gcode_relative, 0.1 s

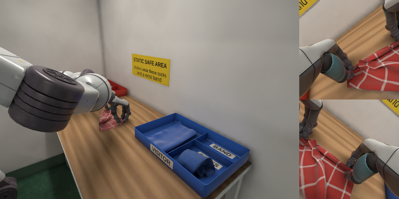R 666 -101 20, 0 0 -100, 100 7 0, 7, tips 21 42 153, 30 70 154, 6 68 155. L 680 92 21, 0 0 -100, -100 8 0, 1, tips 21 -46 153, 30 -66 155, 6 -68 155. Base. Camera 294 -886 477, 56 75 -36, 80 -59 1

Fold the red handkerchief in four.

T1 G91 G1 X-1.8 Y-0.8 Z-1.0 A0.0 B0.0 C0.0 S0.0
T1 M100 (thumb) -0.1 1.4 0.0
T1 M100 (index) 0.0 -1.6 0.0
T1 M100 (middle) 0.0 -1.6 0.0
T2 G91 G1 X-1.2 Y0.3 Z0.0 A0.0 B0.0 C0.0 S0.0
T2 M100 (thumb) 0.0 -1.9 0.5
T2 M100 (index) 0.0 1.4 -0.5
T2 M100 (middle) 0.0 1.6 0.0
